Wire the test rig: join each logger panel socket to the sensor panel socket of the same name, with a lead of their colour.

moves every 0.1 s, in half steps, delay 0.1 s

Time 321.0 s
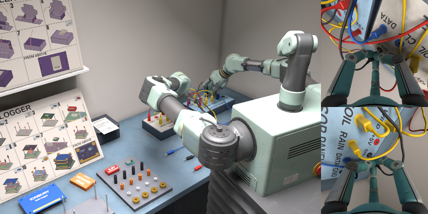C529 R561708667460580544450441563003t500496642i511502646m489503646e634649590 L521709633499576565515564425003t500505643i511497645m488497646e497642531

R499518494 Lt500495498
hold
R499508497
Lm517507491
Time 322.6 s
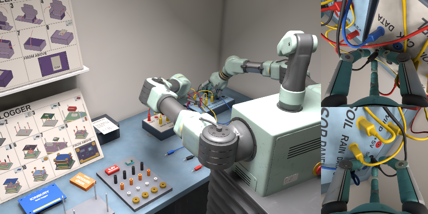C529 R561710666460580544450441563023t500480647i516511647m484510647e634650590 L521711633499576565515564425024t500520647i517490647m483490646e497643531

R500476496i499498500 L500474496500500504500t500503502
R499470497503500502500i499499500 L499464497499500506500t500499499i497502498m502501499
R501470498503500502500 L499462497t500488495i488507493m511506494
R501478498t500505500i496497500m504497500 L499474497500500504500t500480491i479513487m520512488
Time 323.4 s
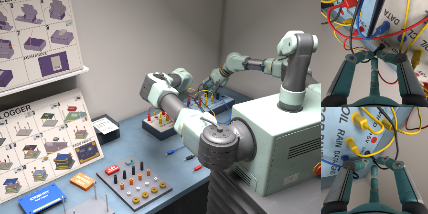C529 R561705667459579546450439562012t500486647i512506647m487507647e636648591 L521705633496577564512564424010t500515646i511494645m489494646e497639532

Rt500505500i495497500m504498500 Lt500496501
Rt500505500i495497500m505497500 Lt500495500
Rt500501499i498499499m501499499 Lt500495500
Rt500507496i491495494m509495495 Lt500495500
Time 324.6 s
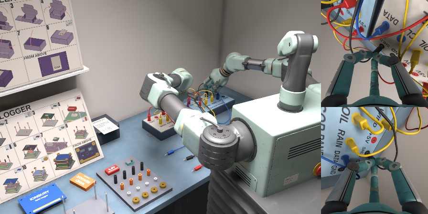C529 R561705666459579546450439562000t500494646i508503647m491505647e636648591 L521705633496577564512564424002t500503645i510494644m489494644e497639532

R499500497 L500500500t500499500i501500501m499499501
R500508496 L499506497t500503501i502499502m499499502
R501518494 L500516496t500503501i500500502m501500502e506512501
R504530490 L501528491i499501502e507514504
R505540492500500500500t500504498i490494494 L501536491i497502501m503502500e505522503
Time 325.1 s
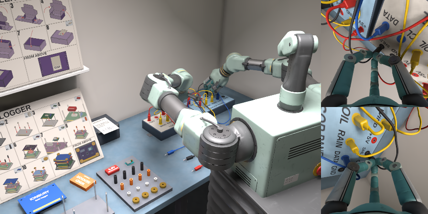C529 R561705666459579546451439561000t500495645i508504647m492505647e636648590 L521705633496577564513564424004t500504645i512493646m489493646e498640532

R505544492t500502499i491495495 L503536492i500501500m501501500e503526502
R505552492 L503538492t500494497i490505495m510505495e504528500
R505554492 L500528496t500492497i489505494m511506494
L499518497t500492496i488506493m512507493
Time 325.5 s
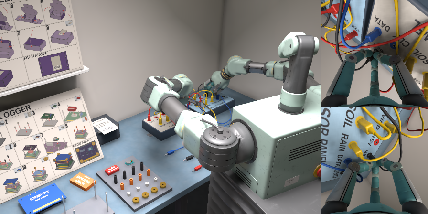C529 R562707665458577548452436560002t500497644i508508647m491509648e638651590 L521711631496576564512564424006t500505646i512494647m488493647e498643532

R500540496 L500510500i488506493m513507493
Lt500494496i488506493m513507493
Lt500493496m513507492
Lt500492495i486507492m514508491
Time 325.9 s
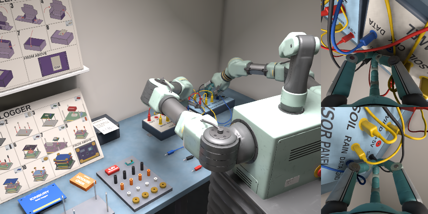C529 R562709665457577548452436560003t500498644i508509648m491510648e638652590 L521713631496576564512564424000t500501645i510495646m490495646e498644532

Li485507491m515508490
L500500500t500491495i484508491m516509490
L501498498t500490494i483508490m517509489
L500496496t500493495i485507491m515508490
Lt500502499i493503495m507503495
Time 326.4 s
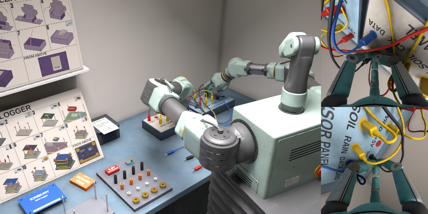C529 R562709665457577548452436560003t500498644i508509648m491510648e638652590 L521713630496577564512564424000t500501644i510496646m490495646e498644532

Lt500513501i502497499m498498499
Lt500516503i506495501m494496501
Lt500517503
Lt500512502
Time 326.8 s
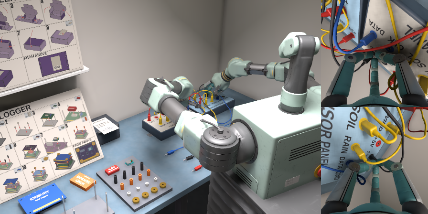C529 R562709665457577548452436560003t500498644i508509648m491510648e638652590 L521712630496576564512564424010t500512645i512493646m488494646e497643532

Lt500511502
Lt500510503
L499496502t500510503m500499500
L498478503
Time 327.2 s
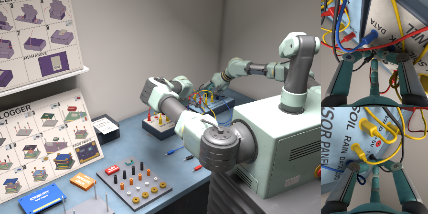C529 R562709665457577548452436560003t500498644i508509648m491510648e638652590 L521712630496576565512564425019t500516645i516491647m484492647e497643532

L497464508t500510504
L496458514
L495466516t500500501
L497480512t500494499
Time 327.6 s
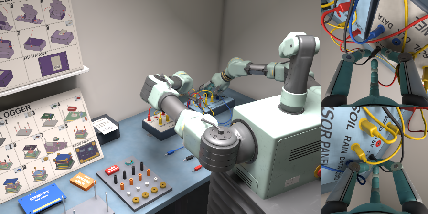C529 R562709665457577548452436560003t500498644i508509648m491510648e638652590 L521706632496577564512564424025t500526649i516491647m485491647e498640532

Lt500492498
hold
hold
hold
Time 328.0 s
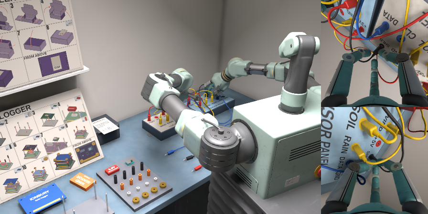C529 R562709665457577548452436560003t500498644i508509648m491510648e638652590 L521704633496577564512564424020t500519647i516491647m485491647e498639532

hold
L499502502
L499504506
hold
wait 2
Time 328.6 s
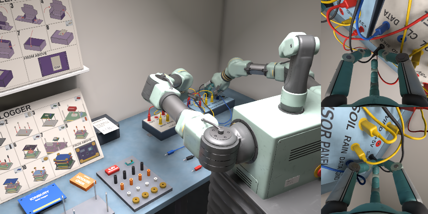C529 R562709665457577548452436560003t500498644i508509648m491510648e638652590 L521705633496577564512564424020t500519647i516491647m485491647e499640532

hold
Lt500495500i495503500m505503500
L497498501
L499500502t500495500
L499504502t500495500i495503500m505503500
L500514500t500495500i495503500m505503500
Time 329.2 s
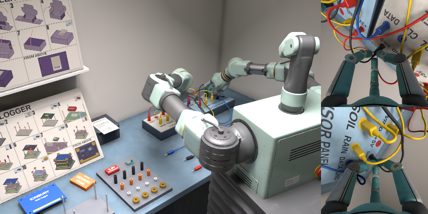C529 R562709665457577548452436560003t500498644i508509648m491510648e638652590 L521705633496576564512564424010t500513647i511493647m489494647e499640532

L499524497t500495500i495503500m505503500
L499534494t500495498i492505496m508505496
L500540493t500488493i482510488m517511488
L501548491t500493496i487508492m512509492
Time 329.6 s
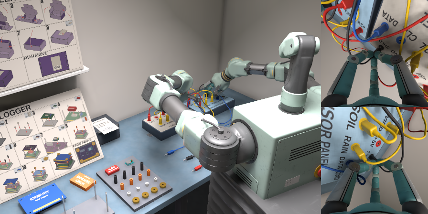C529 R562709665457577548452436560003t500498644i508509648m491510648e638652590 L521706633496576565512565425004t500508647i510494648m491493648e499641532

L500552493t500497499i490507495m509508495
L500546496
L500542496
hold
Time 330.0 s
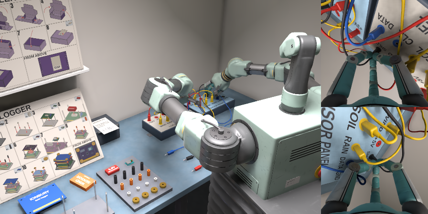C529 R562709665457577548452436560004t500498644i508510648m490511648e637652590 L521709632496575566512566426003t500503644i509491648m492490648e498643532

hold
R496524502i491491495m510490495 L499524502m510510495
R494510506t500496501i495493496m506493496 L499510506t500504501i494507496m506507496e512496507
R491498506t500488502i503498498m498497498 L499500509t500512502i502503498m498503498
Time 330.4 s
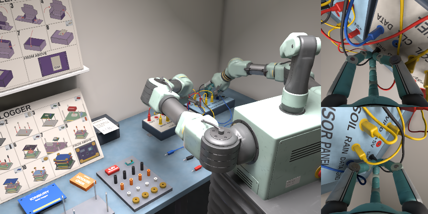C529 R562709665458577548452436560004t500498644i508510648m490511648e637652590 L521709632496575566512566426004t500503644i509491648m492489648e498643532

R491492506t500483502i509502499m492501499 L499492509t500516502i508498499m492499499
R494488501t500486502i510504500m491503500 L500490504t500515502i509496500m490497500
R497478498i510505501m491504501 L500480500i508495500m490497500
R504454490i505502500m495502500e502470501 L500456488t500503500m495499500
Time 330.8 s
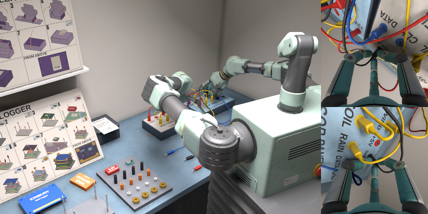C529 R561709667459579546451439562018t500483646i514509646m486509646e635651590 L521709634496577564512564424018t500518646i515492647m486491646e499641533

R511432486500496496500i501501500m499501500e503462502 L501434479496502502500i501499500
R519420481499484483500e496450502 L500422467484510507500t500499500
R526426476498470466500e481454500 L501428456471520513500m501500500e502474501
R541438472495460452500m501499500 L500440439458528519500e512456500
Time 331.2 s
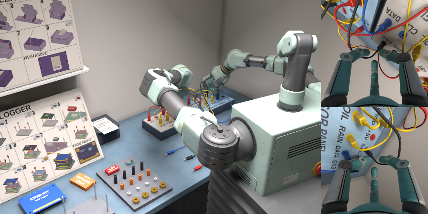C529 R563698665461581544444442559026t500480647i518511646m482511647e637642591 L521698631496580560509560421026t500521647i519489647m481490646e497632531

R550448465495452443500 L501452423449532522500
R564464455494448437500 L501462404445536525500
R575478448495444433500 L504478387441538527500
R585496442494440430500 L504496376438542527500
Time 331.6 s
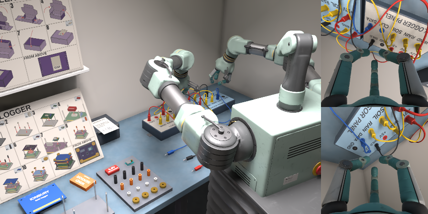C529 R571691660477591534418463543025t500480647i518511646m482510646e636635590 L521691620495592539489538408026t500521647i518489647m482490646e499625531

R589510440493438428500 L503512370434542530500
R591530441494438426500 L501530369432542530500
R590542443494438426500 L500544371432542530500
R585556447494440426500 L498556379434540530500
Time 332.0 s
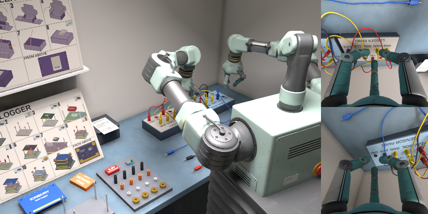C529 R587692650506596528400503509025t500480647i518511646m483510646e639631590 L521692597484599505462499408025t500521647i518489647m482490646e501621531

R577562451495442429500 L500564387437540529500
R569568458495446433500 L497572402441538527500
R559570466494448437500 L498574416444536526500
R545570474495454443500 L495572436450532523500
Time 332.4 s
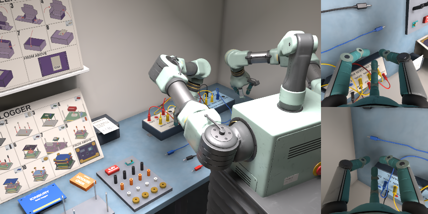C529 R602702642535588533414544474025t500480647i518511646m483510646e642634590 L521703577465590475445458428025t500521647i518489647m482490646e507625534

R530566481497460451500 L496566453457526520500e553584528
R519544488498474468500e476528501 L496546472473518514500
R509522494e486514500 L496526483
Re493506500
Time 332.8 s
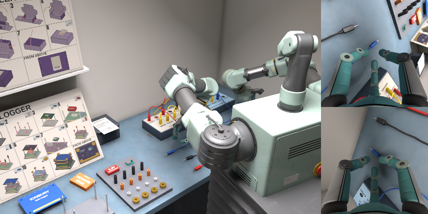C529 R609714640551575542441566454025t500480647i518511646m483510646e640641591 L520714567449576460441435452025t500521647i518489647m482490646e515636539

L499500494500500500500
R500498496 L500498496
hold
hold
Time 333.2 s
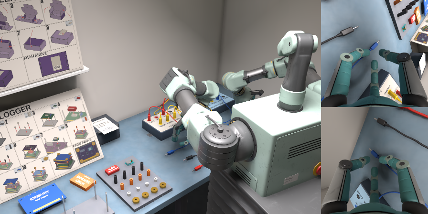C529 R610715639552574542442567453025t500480647i518511646m483510646e639641591 L519715567448575459441434454025t500521647i518489647m482490646e515637539

hold
hold
L499496494
L500494493
hold
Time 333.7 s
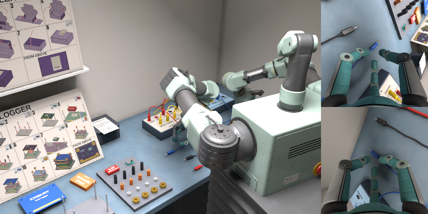C529 R610715639551575542442567453025t500480647i518511646m483510646e639641591 L519715567448575459441434454025t500521647i518489647m482490646e515637539

hold
hold
R523508516 L476508478
R542522535 L456520461
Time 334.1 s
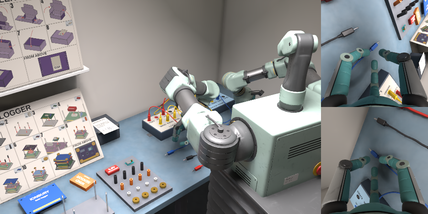C529 R610715640551575542442567453025t500480647i518511646m483510646e639641591 L519715566448575459441434454025t500521647i518489647m482490646e515637539

R544536535 L454534460
R525540520 L474540474
R508534505 L491536488
R503526499 L499526494
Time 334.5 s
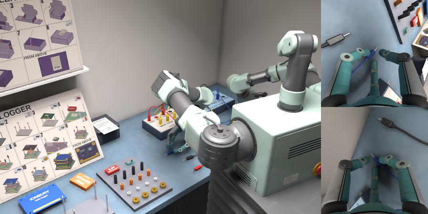C529 R616721645552575542442567453025t500480647i518511646m483510646e643646590 L513721561448575459441434454025t500521647i518489647m482490646e508639536

R499516494 L503518499
R495512492t500505499i497499500m503498500 L504512500t500495500i496502500m503502500
R497512493t500506500i497500501m504499501 L503510499m504501501
Ri497501501 Lt500494500i496499501
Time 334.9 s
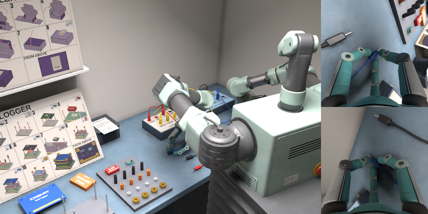C529 R616724645551574543442567453020t500482647i516506645m483506646e642649590 L514724561447575459441434454020t500518647i517494646m483493646e508642537

Rt500505500i497502501m504501501 Lt500494500i496499501m504499501
Rt500505500i496502502m505501501 Lt500495500i496499501m504499501
R500504496t500505500 Lt500494500i496499501m504499501
Rt500502499i498503500m502503500 Lt500497498i497498499m503498499
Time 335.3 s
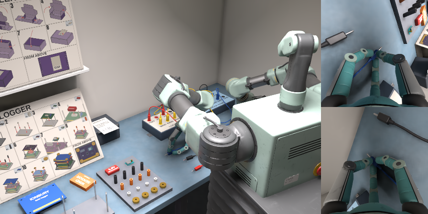C529 R616724645551574543442567453010t500487647i513503646m488503646e641649590 L514724561447575459441434454010t500512647i513497646m488496646e509643537

Rt500507496i493500497m508499496 Lt500493496i491501496m509501496
Rt500511493i487497492m515496491 Lt500488493i485505492m514505492
Rt500513493i485496492m516495491 Lt500488493i484506491m516506491
R500500496 L499500497
R499488494t500511494i486495492 L499488497
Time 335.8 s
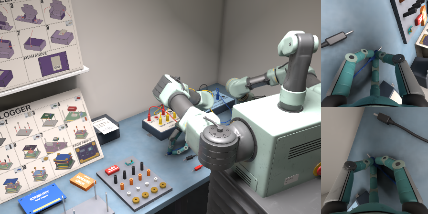C529 R616725645552574543442567453007t500489646i512503645m489503645e641649590 L514724561447575459441433454007t500511646i512497645m489497645e509643537

R497470493t500510495 L501468498t500490495
R495434492t500508496m515494491 L504434500t500492496i484505491
R494408491t500505498i485495492m516494491 L506408501t500495498m516506491
R496420491500500500500t500504498i485495491m516494490 L506422499
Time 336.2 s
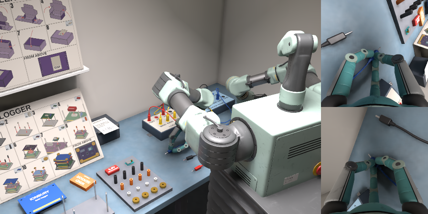C529 R615721645552575542442567453004t500493644i512504645m489503645e642646590 L514720562447575459441433454004t500506644i512497645m489497645e509639537

R498454492
Ri484495491 Li483505490m517505490
L498498499
hold
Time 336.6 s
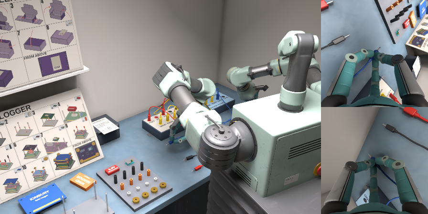C529 R615711644551575542442567453005t500493644i512503645m489503645e644640590 L515711562448575459441434454004t500506644i511497645m489497645e509631536

R498498496
Lt500496498i482505490
Rt500504498i484496491m517495490
hold
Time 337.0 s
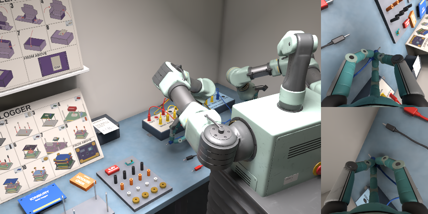C529 R615711644552575542442567453005t500493644i512504645m489503645e644640590 L515711562448575459441434454004t500506644i511496645m489496645e509631536

hold
Ri483496491 Lt500497499m518504490
Rt500503499m518495490
R498494496501502503500 L501494498503498499500i482504489m518504489
